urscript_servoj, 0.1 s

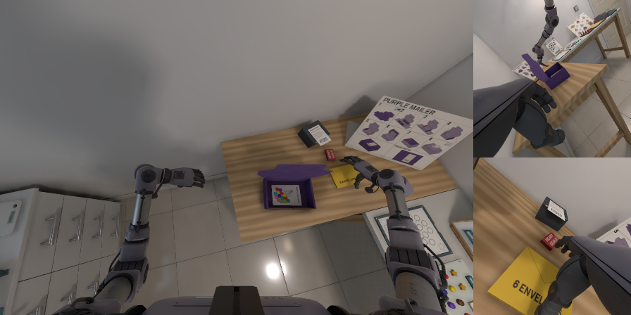R joints 6 46 62 77 -46 -50, 442 -599 40, 4 1 -100, 97 24 4, 96, tips 15 -31 112, 28 124 112, 5 124 114, -18 124 109, -43 116 92. L joints -3 19 111 71 -94 -71, 363 192 121, 1 -26 -96, -3 96 -26, 42, tips 15 -19 125, 23 -75 126, 5 -75 125, -13 -75 122, -34 -76 109. Torso joints 569. Base. Head 0 69. Camera 216 0 856, 36 0 -93, 0 -100 0
servoj([0.0983, 0.7974, 1.0798, 1.3465, -0.8020, -0.8641]) # right
rq_move(0) # right
set_thumb([0.015, -0.031, 0.112]) # right
set_index([0.028, 0.124, 0.112]) # right
set_middle([0.005, 0.124, 0.114]) # right
set_ring([-0.018, 0.124, 0.109]) # right
set_little([-0.043, 0.116, 0.092]) # right
servoj([-0.0529, 0.3301, 1.9440, 1.2464, -1.6397, -1.2423]) # left
rq_move(144) # left
set_thumb([0.015, -0.019, 0.125]) # left
set_index([0.023, -0.075, 0.126]) # left
set_middle([0.005, -0.075, 0.125]) # left
set_ring([-0.013, -0.075, 0.122]) # left
set_little([-0.034, -0.076, 0.109]) # left
set_torso([0.569])
set_base([0.000, 0.000, 0.0000])
set_head([0.0010, 1.2000])

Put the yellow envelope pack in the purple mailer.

servoj([0.1200, 0.7805, 1.0396, 1.3492, -0.8015, -0.8995]) # right
set_thumb([0.015, -0.029, 0.116]) # right
set_index([0.028, 0.121, 0.115]) # right
set_middle([0.005, 0.120, 0.117]) # right
set_ring([-0.018, 0.122, 0.111]) # right
set_little([-0.042, 0.112, 0.095]) # right
servoj([-0.0525, 0.3314, 1.9439, 1.2474, -1.6394, -1.2421]) # left
set_middle([0.005, -0.076, 0.125]) # left
set_ring([-0.013, -0.076, 0.122]) # left
set_head([-0.0005, 1.2000])
